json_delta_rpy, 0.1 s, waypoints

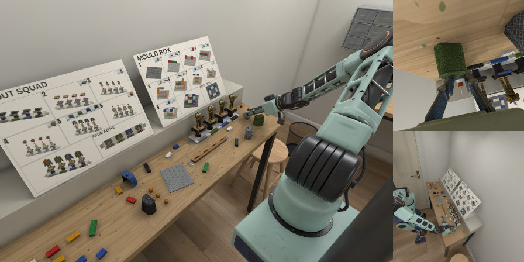R 500 -413 37, 77 8 -63, -10 100 1, 25. Base. Camera -35 394 635, 60 -51 -61, -64 -77 1

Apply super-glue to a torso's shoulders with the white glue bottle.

{"arm": {"position": {"x": 0.2, "y": 0.8, "z": 27.8}, "rotation": {"roll": 0.0, "pitch": 0.0, "yaw": 0.2}, "grip": 0.16}, "base": {"forward": 0.4, "left": -0.4, "turn_left": 0.0}}
